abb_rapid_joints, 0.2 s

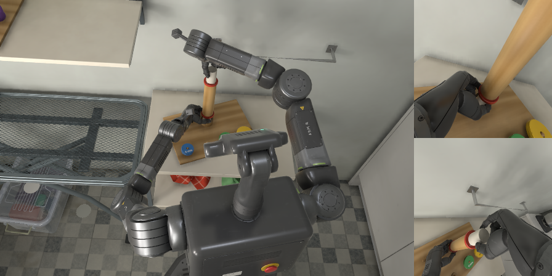R joints 113 3 -92 61 69 -107 100, 602 -48 309, 0 -1 -100, 64 -77 0, 18, tips 13 24 124, 19 69 126, 7 45 63, -10 43 56, -22 42 51. L joints 41 15 -42 81 43 -36 58, 601 -44 48, 6 -84 -54, -100 -8 0, 16, tips 15 -25 124, 15 -69 126, 7 -45 63, -10 -43 56, -22 -42 51. Torso joints 241. Base. Camera -281 202 1217, 55 -16 -82, -20 -98 6
T_ROB_R: MoveAbsJ [113.0,3.1,-92.3,60.5,69.4,-107.4,100.1], vmax, fine, tool0;
T_ROB_R: g_MoveTo 18.0;
T_ROB_R: Set_thumb [13.2,23.7,123.7];
T_ROB_R: Set_index [18.8,68.6,125.6];
T_ROB_R: Set_middle [6.6,44.9,62.9];
T_ROB_R: Set_ring [-9.9,43.1,55.7];
T_ROB_R: Set_little [-21.8,41.9,50.8];
T_ROB_L: MoveAbsJ [41.2,14.6,-42.2,80.5,43.3,-35.9,58.1], vmax, fine, tool0;
T_ROB_L: g_MoveTo 16.4;
T_ROB_L: Set_thumb [15.1,-25.2,124.1];
T_ROB_L: Set_index [15.2,-68.6,125.6];
T_ROB_L: Set_middle [6.8,-44.6,62.8];
T_ROB_L: Set_ring [-10.1,-43.2,55.8];
T_ROB_L: Set_little [-22.0,-42.0,50.8];
Set_torso [241.4];
Set_base [0.0,0.0,0.0];

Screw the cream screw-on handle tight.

T_ROB_R: MoveAbsJ [113.5,3.2,-92.8,60.8,70.2,-107.3,100.3], vmax, fine, tool0;
T_ROB_R: g_MoveTo 20.0;
T_ROB_R: Set_thumb [13.8,21.6,123.7];
T_ROB_R: Set_index [17.6,69.5,125.6];
T_ROB_R: Set_middle [6.6,44.9,62.8];
T_ROB_R: Set_ring [-10.1,43.4,55.5];
T_ROB_R: Set_little [-21.4,41.9,50.8];
T_ROB_L: MoveAbsJ [41.3,14.7,-42.1,80.8,43.2,-36.2,58.3], vmax, fine, tool0;
T_ROB_L: g_MoveTo 1.3;
T_ROB_L: Set_thumb [20.4,-64.3,107.1];
T_ROB_L: Set_index [22.7,-26.8,104.7];
T_ROB_L: Set_middle [6.8,-44.6,62.7];
T_ROB_L: Set_ring [-10.2,-43.4,55.7];
T_ROB_L: Set_little [-21.7,-42.0,50.7];
Set_base [-0.1,0.1,0.0];
